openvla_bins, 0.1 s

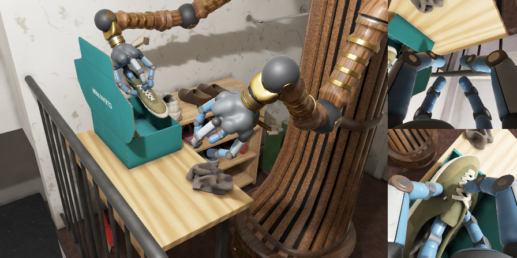R -199 -154 1340, 45 88 13, -80 47 -38, 46, tips 0 -38 176, 43 1 176, -2 28 175, 3 0 172. L 32 32 942, -55 53 64, 49 83 -27, 44, tips 0 32 179, 32 0 179, 0 -32 179, -32 0 179. Base. Camera 777, 1 -86 -51

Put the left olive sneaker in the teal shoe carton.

128 128 129 128 128 128 41 128 128 128 128 128 128 127 127 128 128 128 128 119 122 132 126 138 138 58 128 128 128 128 128 128 128 128 128 128 128 128 128 128 128
